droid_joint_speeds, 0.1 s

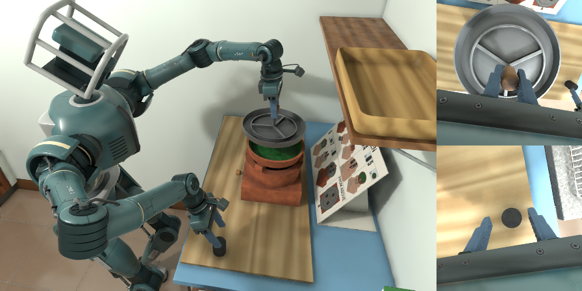R joints 115 46 -125 122 -111 60 -98, 463 -189 102, 42 0 -91, -1 -100 -1, 62. L joints 116 22 -98 57 -76 95 -151, 598 166 320, 17 -1 -99, -10 -99 0, 25. Torso joints 368. Base. Camera 574 -750 876, -15 78 -61, 98 17 -2

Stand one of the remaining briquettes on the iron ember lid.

[0.00, 0.00, 0.00, 0.00, 0.00, 0.00, 0.00, 0.43, -0.09, -0.24, 0.01, -0.26, -0.03, -0.05, -0.10, 1.00, 0.000, 0.000, 0.000, 0.00]
